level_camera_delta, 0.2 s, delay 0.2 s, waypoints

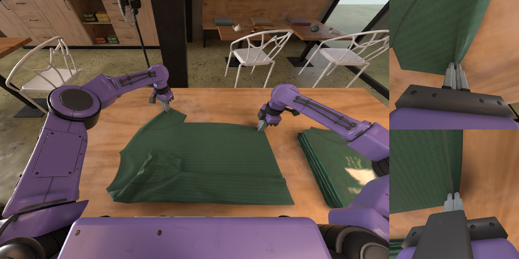R 335 527 389, 0 100 0, 0 0 100, 4. L -159 527 526, 0 100 1, -85 0 52, 4. Base. Head 0 54. Camera 541, 0 81 58, 100 0 0

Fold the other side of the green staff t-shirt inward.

R501498499500500501496 L501489499499502500502 B501500500 E498499
